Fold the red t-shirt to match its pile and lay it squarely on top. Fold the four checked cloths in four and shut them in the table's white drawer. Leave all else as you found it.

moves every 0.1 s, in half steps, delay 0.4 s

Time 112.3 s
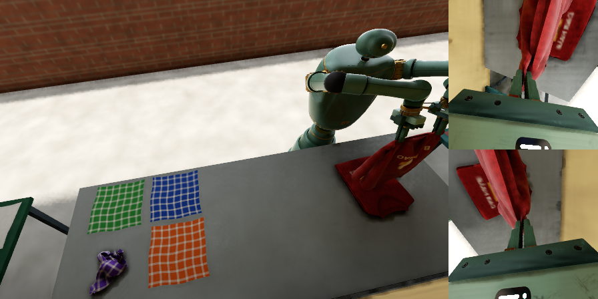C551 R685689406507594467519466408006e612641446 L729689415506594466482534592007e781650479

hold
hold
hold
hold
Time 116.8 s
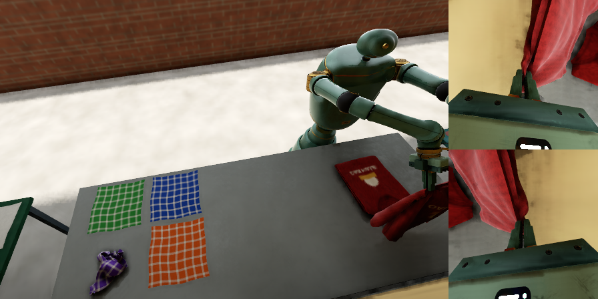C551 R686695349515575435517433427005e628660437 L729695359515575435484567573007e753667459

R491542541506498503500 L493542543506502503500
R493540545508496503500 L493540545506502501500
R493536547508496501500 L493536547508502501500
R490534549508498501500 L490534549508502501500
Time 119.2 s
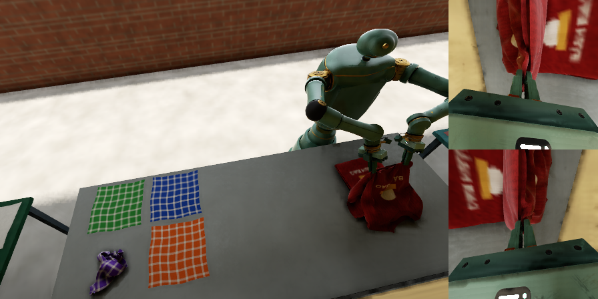C551 R676744402527587458547450427005e596672438 L720744412494587451510550586007e786683472

R493524525502488500500 L497524524502512500500
R496512514 L498512514
L497504506
hold
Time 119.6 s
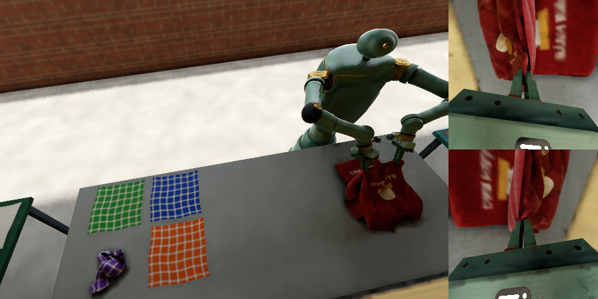C551 R675751409530588462554452431005e592676438 L718751419490588453518548586007e789688474

hold
R500498502500500500495
hold
R500500500
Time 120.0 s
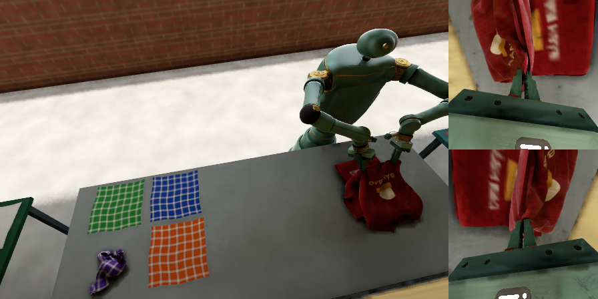C551 R674753410531588464556452433005e592677438 L718753421489588454520548585007e789689475

R500500500
hold
hold
hold
hold
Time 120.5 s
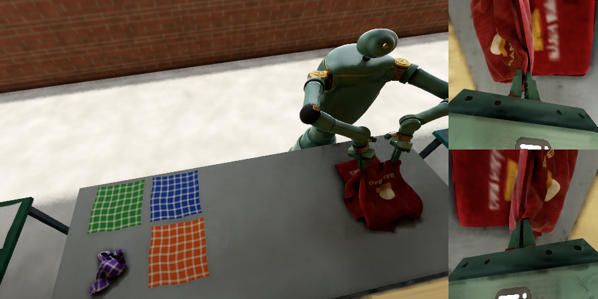C551 R675753410531588464556452433004e592677438 L718753421489588454520548586007e789689475

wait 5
R501486490500504500500 L503486490500496500500
R505474478498510500500 L506474479498492500500
R508458465496516500500 L508458465496486500500
R509446455494520497500 L509448455494482499500
R510438451494520497500 L510438451494480499500
R508438451492520497500e518466500 L510438451494480501500
R508438451492520499500e524466499 L510438451494480501500
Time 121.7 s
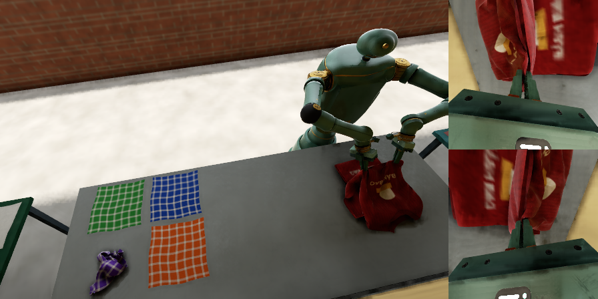C551 R675749406529587461551451429004e593675438 L719749416492587452516549586007e788686474

R510438451494520499500e524468499 L510438451494482499500
R510438451492518497500e520474500 L510438451492484499500
R508436451490514497500e520472502 L509436453490486499500
R507436453490512497500 L509436455490488499500
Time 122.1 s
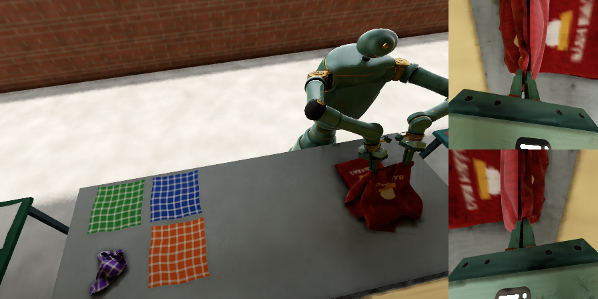C551 R677734395523585453539447424004e597668438 L721735405499585447501553585007e785680471

R509436455490510497500 L507436453490490499500
R507436453490510497500 L507436453490490499500
R507436455490510497500 L507436455490490497500
R507434455490510497500 L507434455488490497500
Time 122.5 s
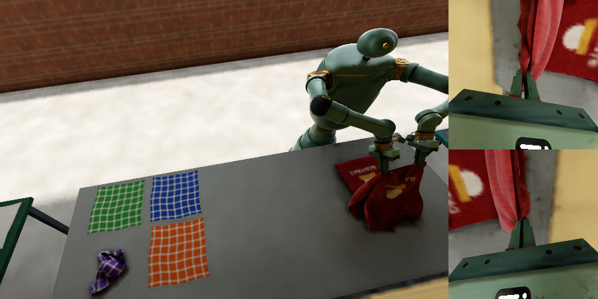C551 R679721384520582446530442424004e601663438 L723721394505582443494558581007e780673469

R509434455488510497500 L507434455488490499500
R509436453488512497500 L509434455488488499500
R509436453488512497500 L511436453490490499500
R508436451488508497500 L510436451488492499500
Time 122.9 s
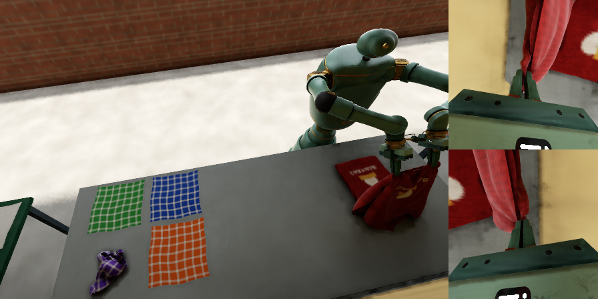C551 R681708375518578440523437426004e606659439 L724708384510578438489563577007e775668467

R508436451486504496500 L510438451486496496500
R510438451486502496500 L510438451486498496500
R510438449486500496500 L510438449486500496500
R512438447486500498500 L512438447486500496500
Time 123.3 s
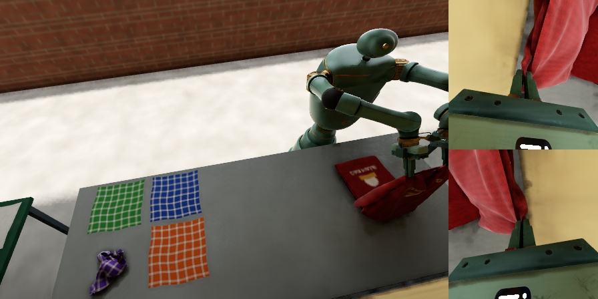C551 R682697366515574434517432428004e612655439 L726697376514574434484567572007e768664465

R512440449484500498500 L512442449484500496500
R509452457486500496500 L509452457486500496500
R506466468488500497500 L506464468488500497500
R502480482 L502480484
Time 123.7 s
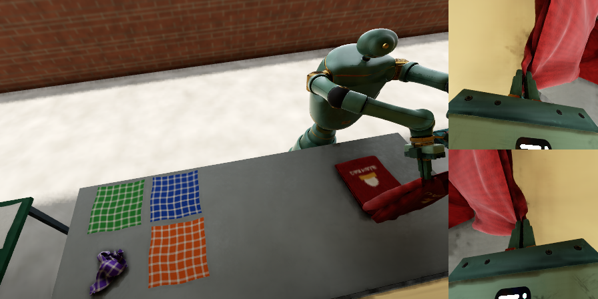C551 R684685355517568428515426434004e619654439 L728685365516568428485574566007e761662463

L500492496
hold
hold
hold
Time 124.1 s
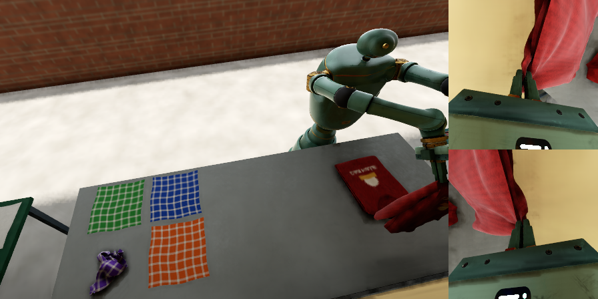C551 R686677347518562424514422440004e625655439 L730677358517562424487578561007e755661461

hold
R502498502
hold
hold
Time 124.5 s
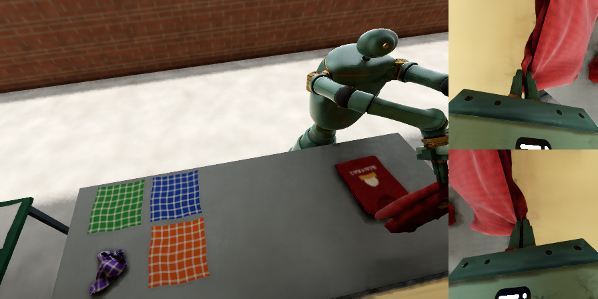C551 R686677347518562423514421440004e625655439 L730677358517562423487579561007e755661461

hold
hold
hold
hold
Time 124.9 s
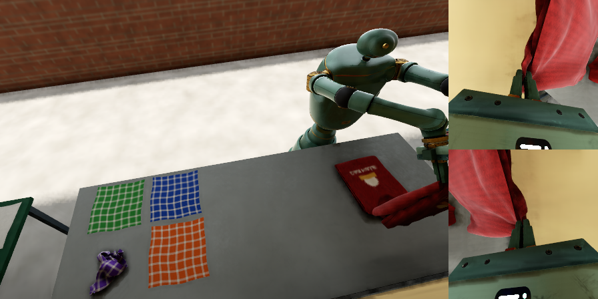C551 R686677347518562423514421440004e625655439 L730677358517562423487579560007e755661461

hold
hold
hold
hold
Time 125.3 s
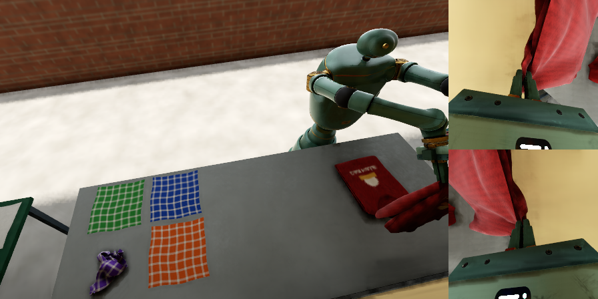C551 R686677347518562423514421440004e625655439 L730677358517562423487579560007e755661461

hold
hold
hold
hold
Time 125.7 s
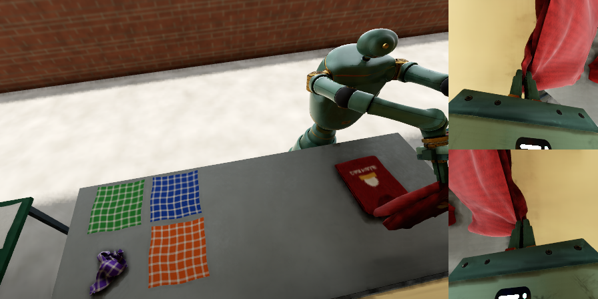C551 R686677347518562423514421440004e625655439 L730677358517562423487579560007e755661461

hold
hold
hold
hold
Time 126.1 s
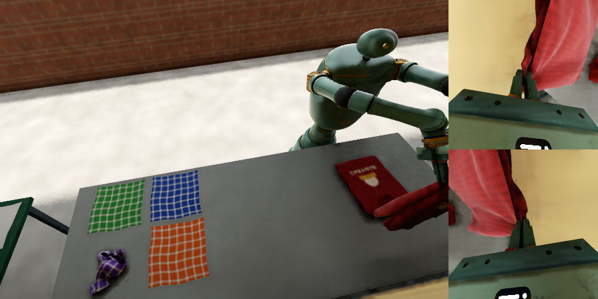C551 R686677347518562423514421440004e625655439 L730677358517562423487579560007e755661461

hold
hold
hold
hold
hold
